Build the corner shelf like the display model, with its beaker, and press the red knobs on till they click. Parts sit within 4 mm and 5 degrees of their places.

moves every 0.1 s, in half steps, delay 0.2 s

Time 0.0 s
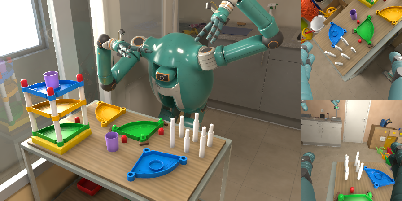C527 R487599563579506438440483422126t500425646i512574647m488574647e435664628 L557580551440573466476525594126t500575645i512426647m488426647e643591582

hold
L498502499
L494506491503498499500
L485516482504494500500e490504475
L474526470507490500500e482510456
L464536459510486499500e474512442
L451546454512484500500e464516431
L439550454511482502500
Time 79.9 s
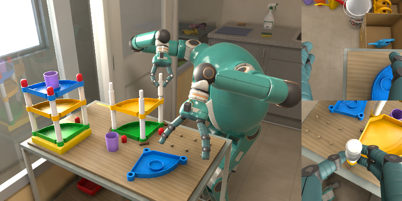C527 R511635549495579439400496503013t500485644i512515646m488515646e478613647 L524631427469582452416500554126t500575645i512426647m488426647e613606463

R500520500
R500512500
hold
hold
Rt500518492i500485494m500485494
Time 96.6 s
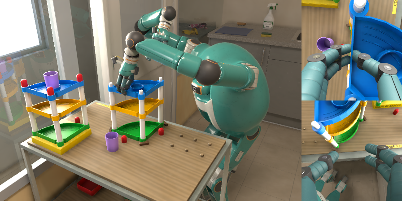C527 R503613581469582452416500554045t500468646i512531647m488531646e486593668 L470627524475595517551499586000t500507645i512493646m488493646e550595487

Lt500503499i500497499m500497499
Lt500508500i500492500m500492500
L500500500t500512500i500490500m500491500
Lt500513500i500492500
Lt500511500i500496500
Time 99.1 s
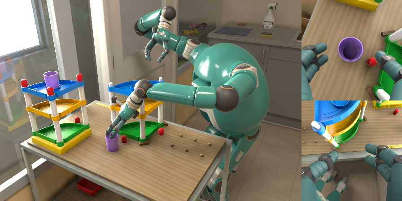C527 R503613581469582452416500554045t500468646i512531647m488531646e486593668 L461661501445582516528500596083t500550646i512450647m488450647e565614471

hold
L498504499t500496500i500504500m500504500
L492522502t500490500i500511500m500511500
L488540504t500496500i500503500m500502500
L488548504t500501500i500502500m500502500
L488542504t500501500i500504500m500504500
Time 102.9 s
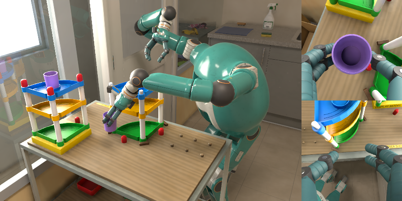C527 R503613581469582452416500554045t500468646i512531647m488531646e486593668 L457643502445582516529500596047t500533645i512468647m488469647e560606475

L505394510
L514398520
L526410537
L539424552
L551446566e518462504
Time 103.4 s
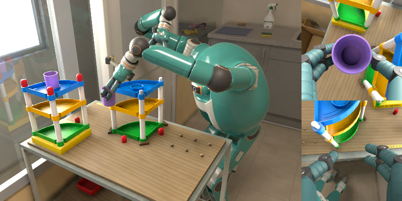C527 R503613581469582452416500554045t500468646i512531647m488531646e486593668 L459615505445582517529500596047t500533645i512468647m488469647e559595480

L560468579e527468498
L564488583
L562496582
L556504577
L548506567
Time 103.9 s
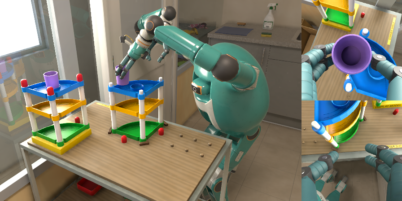C527 R503613581469582452416500554045t500468646i512531647m488531646e486593668 L475604525445582516529500596047t500533645i512468647m488469647e565587480

L532514543
L517520522
L505514508
hold
L500500500
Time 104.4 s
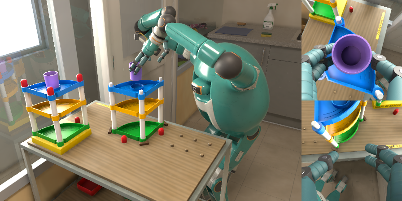C527 R503613581469582452416500554045t500468646i512531647m488531646e486593668 L484608538445582516529500596047t500533645i512468647m488469647e566587480

hold
L500502500
L500512500498500496500
L501520498497500493500
L498520499499500495500
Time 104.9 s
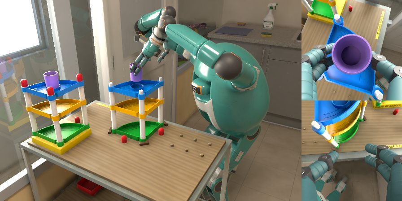C527 R503613581469582452416500554045t500468646i512531647m488531646e486593668 L484609538446583516529500596047t500533645i512468647m488469647e565587480

L500516500498500496500
L500518500
L500522500
L500524500
L502522501e505502496
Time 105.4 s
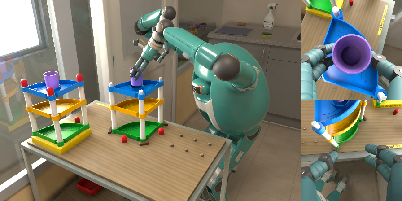C527 R503613581469582452416500554045t500468646i512531647m488531646e486593668 L484615538448584514529501596047t500533645i512468647m488469647e564589480

L500518500
L500512500
hold
L501502498
hold
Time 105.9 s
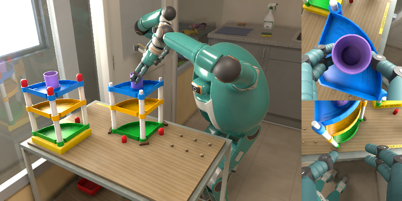C527 R503613581469582452416500554045t500468646i512531647m488531646e486593668 L484619538448584515529501596047t500533645i512468647m488469647e565589479

hold
L500500500t500488497i500509498m500510498
Lt500496499i500503499m500503499
L500498500t500501500i500499500m500499500
Lt500502500i500498500m500498500
Lt500503500i500497500m500497500
Lt500504500i500496500m500496500
Lt500511500i500489500m500488500
Lt500513500i500487500m500486500
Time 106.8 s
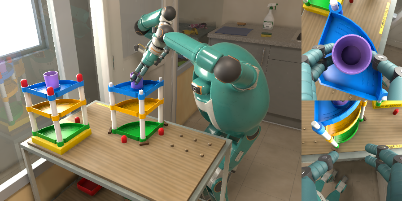C527 R503613581469582452416500554045t500468646i512531647m488531646e486593668 L484619538449584515529501596053t500536645i512466646m488466647e565589479

hold
Lt500505500
L500498500t500499500i500501500m500501500
L503486499
L506468494
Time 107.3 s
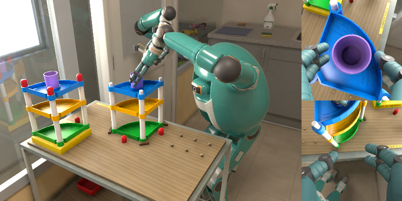C527 R503613581469582452416500554045t500468646i512531647m488531646e486593668 L484618538448584515529501596079t500549646i512453647m488452647e565589479

L504448482500508500500
L496440465501518498500t500499500
L473452437501526498500
L452474417501530498500
L440502410500530500500
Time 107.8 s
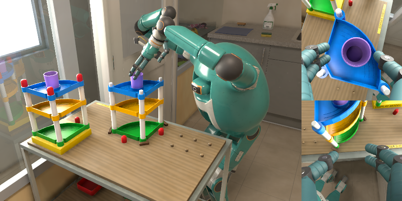C527 R503613581469582452416500554045t500468646i512531647m488531646e486593668 L484607532450585520537501593075t500547646i512455647m488454647e566588479

L438526413500530500500
L446552427500532500500
L452574440497532501500
L457588451497530501500
L466596456500530500500e468546506
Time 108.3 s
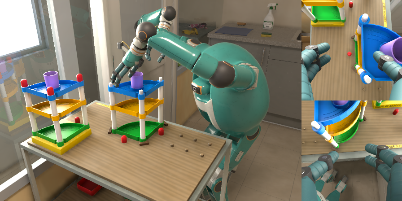C527 R503613581469582452416500554045t500468646i512531647m488531646e486593668 L469613510459585534563499578075t500546646i512455647m488454647e558598480

L474598458500532500500e473542509
L480600460499532502500e469546512
L489600468499530502500
L498608480498530499500
L509600508498532499500
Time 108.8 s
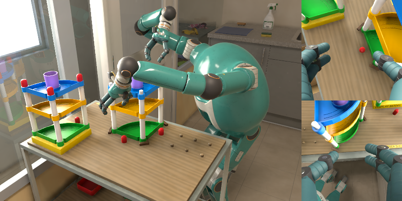C527 R503613581469582452416500554045t500468646i512531647m488531646e486593668 L461639499470585544583500556075t500546646i512455647m488454647e549611482

L520592536500532500500
L526576553500528500500
L527560556500524500500
L521542546500520500500
L515528530500514500500
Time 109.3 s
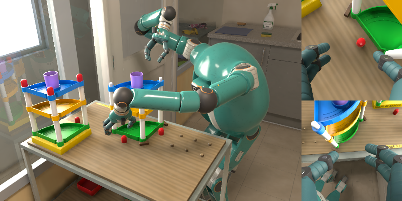C527 R503613581469582452416500554045t500468646i512531647m488531646e486593668 L466664506484585550595500531075t500546646i512455647m488454647e549623481

L505514515
hold
L500500500
hold
Lt500497500i500504500m500504500
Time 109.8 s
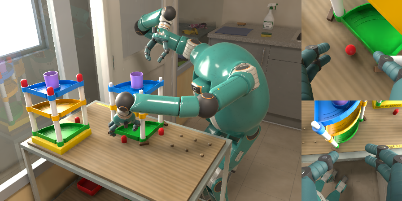C527 R503613581469582452416500554045t500468646i512531647m488531646e486593668 L468670511488585551597500523075t500546646i512455647m488454647e549626481

Lt500489500i500512500m500511500
Lt500488500m500512500
Lt500497500i500502500m500502500
Lt500492499i500506499m500506499
Lt500498500i500502500m500502500
Lt500492499i500507499m500507499
Lt500501500i500501500m500501500
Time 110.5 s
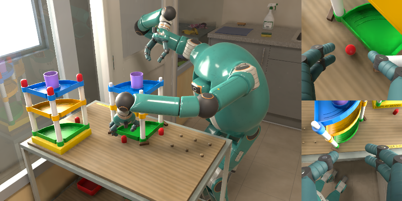C527 R503613581469582452416500554045t500468646i512531647m488531646e486593668 L468669511488585551597500523052t500534645i512466646m488465647e550626481

hold
hold
L500524507t500496500i500504500m500505500
L499548513m500505500
L497548512i500504500m500505500
L496534510t500496500i500504500m500505500
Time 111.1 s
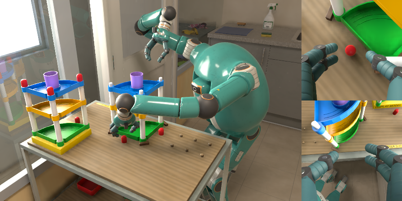C527 R503613581469582452416500554045t500468646i512531647m488531646e486593668 L468675513488585551597500523043t500531645i512471646m488471646e549628481

L499522506t500496500i500504500m500505500
L500514504t500496500i500504500
Lt500492498i500506499m500506499
Lt500498500i500502500m500501500
L500500500t500493498i500505499m500506498
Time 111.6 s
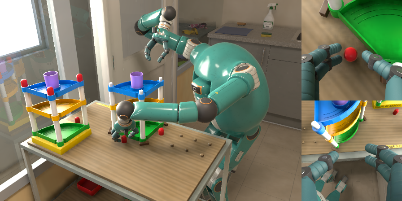C527 R503613581469582452416500554045t500468646i512531647m488531646e486593668 L468680514488585551597500523031t500524645i512476646m488477646e549631482

Lt500502501i500499501m500498501
Lt500499501i500502501m500502501
Lt500498501i500503501m500503501
Li500504500
Lt500496500i500505500m500505500
Lt500496500i500505500m500505500
Lt500501500i500505500m500500499
